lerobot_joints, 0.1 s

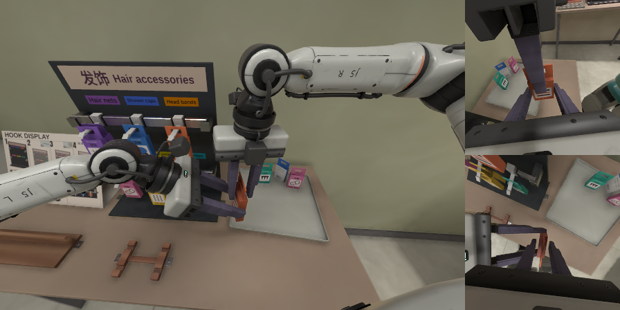R joints 116 40 -97 116 -67 85 -98, 372 -118 279, 1 9 -100, -12 -99 -9, 33. L joints 85 31 -85 112 -76 46 -22, 372 -107 248, -9 -76 -64, -99 11 0, 57. Torso joints 355. Base. Head -18 38. Camera 152 -27 577, 75 -24 -62, -31 -95 0
{"right_j1.pos": 116.1, "right_j2.pos": 40.0, "right_j3.pos": -97.0, "right_j4.pos": 116.4, "right_j5.pos": -66.8, "right_j6.pos": 85.4, "right_j7.pos": -98.3, "right_grip.pos": 26, "left_j1.pos": 84.7, "left_j2.pos": 30.7, "left_j3.pos": -85.2, "left_j4.pos": 111.6, "left_j5.pos": -76.2, "left_j6.pos": 45.9, "left_j7.pos": -22.4, "left_grip.pos": 44, "t1.pos": 355.2, "forward.pos": 0.0, "left.pos": 0.0, "turn_left.pos": 0.0, "pan.pos": -18.0, "tilt.pos": 38.0}

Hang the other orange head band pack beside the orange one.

{"right_j1.pos": 118.4, "right_j2.pos": 40.1, "right_j3.pos": -94.6, "right_j4.pos": 114.1, "right_j5.pos": -63.6, "right_j6.pos": 88.9, "right_j7.pos": -99.4, "right_grip.pos": 26, "left_j1.pos": 84.7, "left_j2.pos": 30.7, "left_j3.pos": -85.2, "left_j4.pos": 111.6, "left_j5.pos": -76.2, "left_j6.pos": 45.9, "left_j7.pos": -22.4, "left_grip.pos": 41, "t1.pos": 355.3, "forward.pos": 0.0, "left.pos": 0.0, "turn_left.pos": 0.0, "pan.pos": -18.0, "tilt.pos": 38.0}
